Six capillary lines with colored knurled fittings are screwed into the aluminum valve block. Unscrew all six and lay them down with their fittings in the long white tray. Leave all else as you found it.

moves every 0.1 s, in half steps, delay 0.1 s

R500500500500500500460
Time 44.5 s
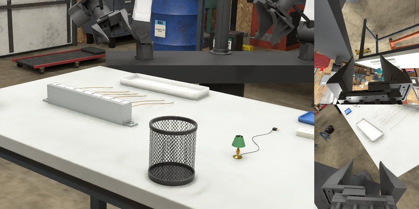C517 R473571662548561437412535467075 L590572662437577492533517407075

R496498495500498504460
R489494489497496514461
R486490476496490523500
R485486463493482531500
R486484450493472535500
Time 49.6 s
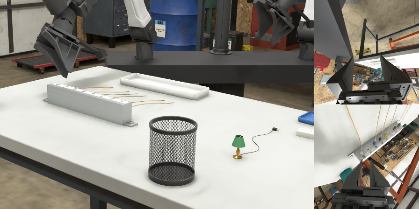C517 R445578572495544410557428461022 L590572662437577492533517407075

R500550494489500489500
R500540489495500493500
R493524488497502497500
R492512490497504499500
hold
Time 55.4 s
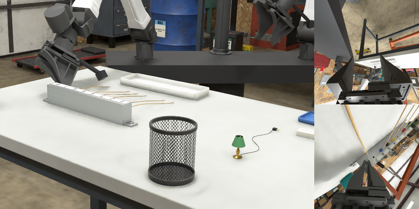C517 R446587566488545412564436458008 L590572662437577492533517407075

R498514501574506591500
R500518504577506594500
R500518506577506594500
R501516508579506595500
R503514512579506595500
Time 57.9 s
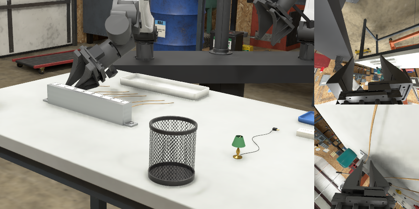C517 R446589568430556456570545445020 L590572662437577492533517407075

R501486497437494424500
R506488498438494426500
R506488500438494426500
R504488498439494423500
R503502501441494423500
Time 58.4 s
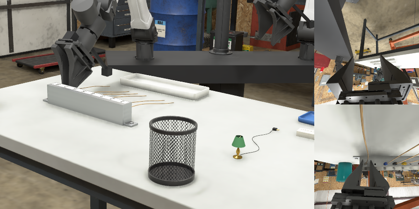C517 R447589567466560428579477443020 L590572662437577492533517407075

R501514502445496423500
R502510504452496435500
R498504501463498452500
R497490499485500484500
R495480493507502517480
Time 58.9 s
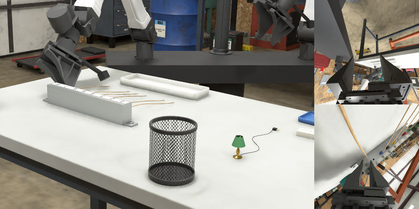C517 R447588567493540409558427463019 L590572662437577492533517407075

R493484494533506549500
R493482494554506575500
R493498499570508593500
R494512500578506598500
R494512502579506600500
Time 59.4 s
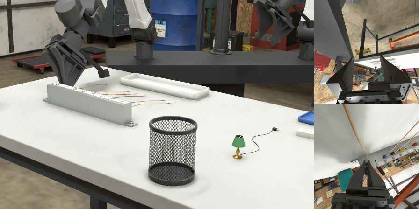C517 R447589566468559426578472444008 L590572662437577492533517407075

R496510506579506600500
R498508505580506601500
R500506506576506597500
R503504501559506576500
R506500498535504549512
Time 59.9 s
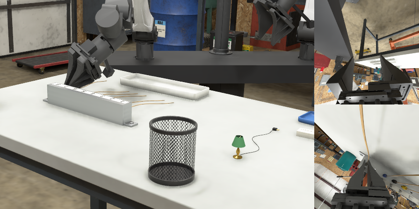C517 R445590568423551462563559450008 L590572662437577492533517407075

R506492500507500512500
R506486504486498482500
R505484502466496458500
R504482498447496439500
R498478496437496429500
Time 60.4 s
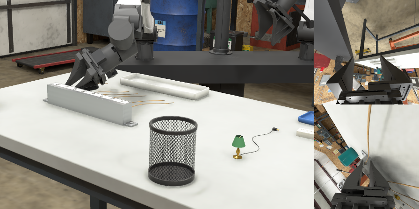C517 R446590568424552461565557450020 L590572662437577492533517407075

R498478494433496426500
R500480496435494425500
R505484496438494426500
R506486498439494423500
R504488498439494423500
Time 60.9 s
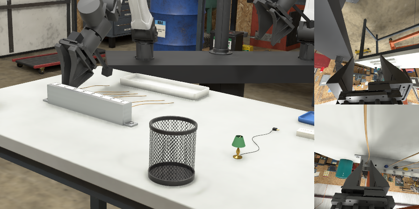C517 R446589567458562433580491441020 L590572662437577492533517407075

R503500501441494423500
R502512504446496425500
R502508504452496435500
R500504500463498452500
R498492496484498483500
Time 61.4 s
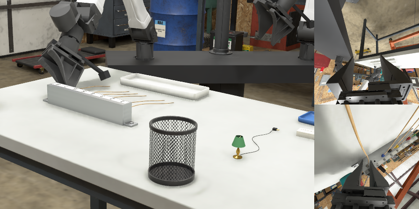C517 R447589567491544411561432460020 L590572662437577492533517407075

R497482493505502513480
R493486494531504546500
R493486494551506572500
R495500498568508589500
R496512502574506593500
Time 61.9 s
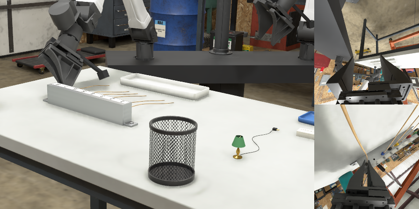C517 R447588566479554418573453450008 L590572662437577492533517407075

R495512504578506596500
R498510505577506594500
R499508507575506595500
R501506508574506593500
R503504507563504580500
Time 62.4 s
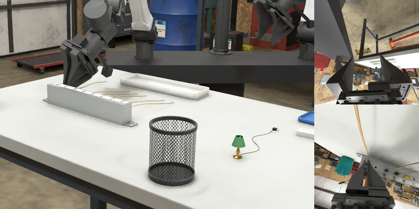C517 R446590567433558453573538443008 L590572662437577492533517407075

R504502505552504563500
R508502503533502538500
hold
R506504500507500508500
hold
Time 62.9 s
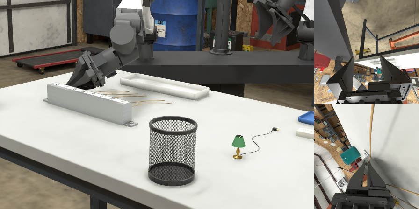C517 R446589568415543468553573457008 L590572662437577492533517407075

hold
hold
hold
hold
hold
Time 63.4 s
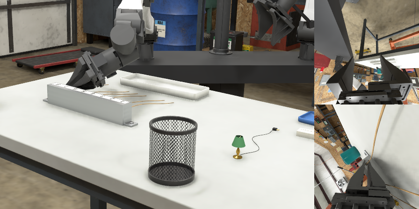C517 R446589568415542468553573457008 L590572662437577492533517407075

hold
hold
hold
hold
hold
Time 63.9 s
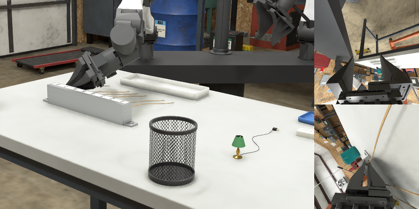C517 R446589568415542468553573457008 L590572662437577492533517407075

R503496503492500490512
R500488506479500474500
R502482506461496451500
R503474501447496437500
R501474497437496429500
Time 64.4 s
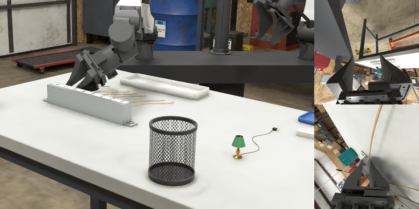C517 R446590568424552461565557450020 L590572662437577492533517407075

R500478496435496425500
R503484497437494424500
R504486498437494424500
R506486498437494424500
R504486498439494423500
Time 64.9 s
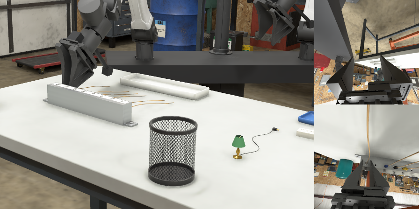C517 R446589568458562433580490441020 L590572662437577492533517407075

R504498498441494424500
R503510501446496425500
R502508504453496437500
R498504501463498452500
R497490497484500483500
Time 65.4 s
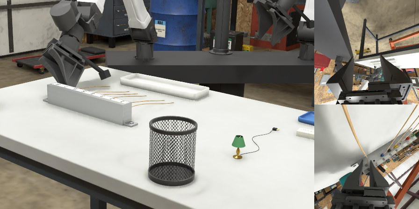C517 R447588567490544411561432460020 L590572662437577492533517407075

R497480493506502515480
R493484492533506549500
R493484492554506575500
R492500497570506593500
R494514500579506600500
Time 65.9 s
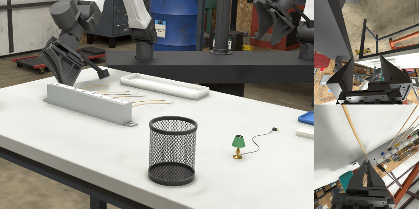C517 R447588566478555419573455449007 L590572662437577492533517407075

R494516502580506601500
R497512503580506601500
R498510505580506601500
R500508506576506597500
R501506502559506576500
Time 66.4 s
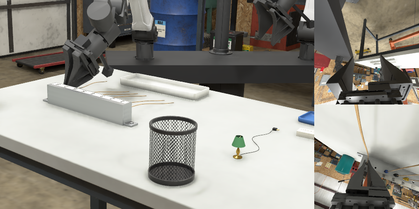C517 R446590567430556456570545445007 L590572662437577492533517407075

R505502496535504549512
R506494500509500511500
R504488505486498482500
R505486502465496456500
R504482500449494439500
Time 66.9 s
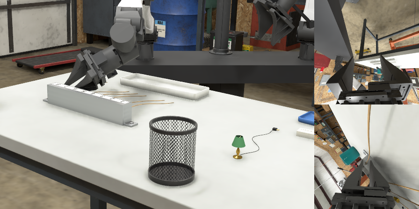C517 R446590568419547465559565452019 L590572662437577492533517407075

R502476495437496429500
R500476494433496426500
R500480496435496425500
R503484497437494424500
R506484498439494423500
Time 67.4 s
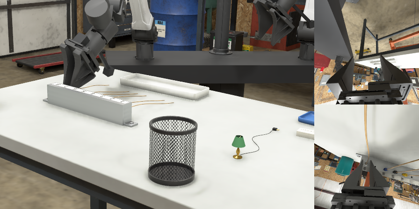C517 R446589568451562439580504440019 L590572662437577492533517407075

R504486500440494425500
R503500503441494424500
R502514506446496425500
R502510506452496435500
R499502503463498452500
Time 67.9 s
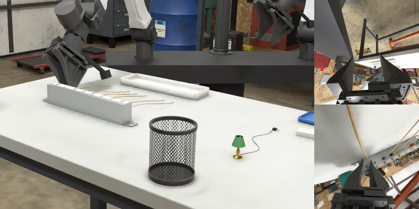C517 R448590568486549414566440455019 L590572662437577492533517407075

R497488499482500483500
R496478495503502514480
R493484494531504546500
R493484494553506571500
R492500497568506589500
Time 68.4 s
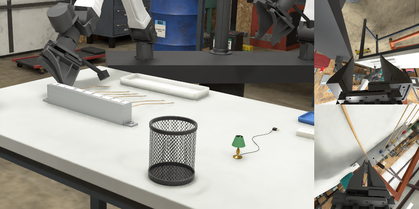C517 R447588567486548413566440456007 L590572662437577492533517407075

R493514499575506595500
R494514502576506597500
R495512504575506595500
R496510506575506595500
R500508504574506593500
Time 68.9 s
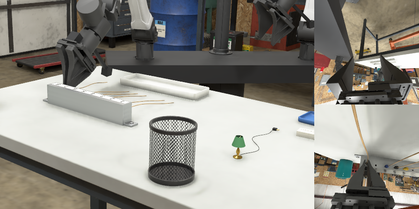C517 R446589567442561446578521441007 L590572662437577492533517407075

R502508506565506580500
R502506504552504563500
R504506500531502539500
hold
hold
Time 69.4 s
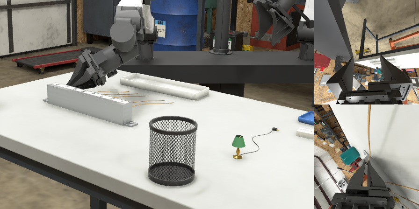C517 R446589568415542468553573457008 L590572662437577492533517407075

hold
hold
hold
hold
hold
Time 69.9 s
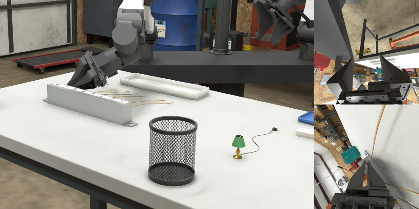C517 R446589568415542468552574457008 L590572662437577492533517407075

hold
hold
hold
R500498504491500489512
R500488506478500472500
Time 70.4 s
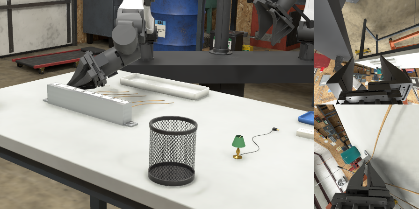C517 R446589568415542468552574457010 L590572662437577492533517407075

R505484502459496452500
R499476498444496436500
R498476494436496427500
R499480492435496425500
R502484495437494424500
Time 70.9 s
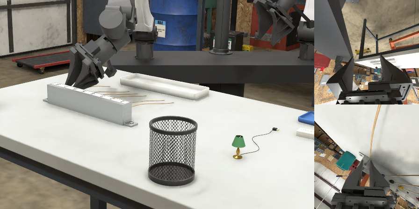C517 R446589568436559451575532442020 L590572662437577492533517407075

R505488496437494424500
R505486496439494423500
R504486498439494423500
R502498499441496424500
R502512504446496425500
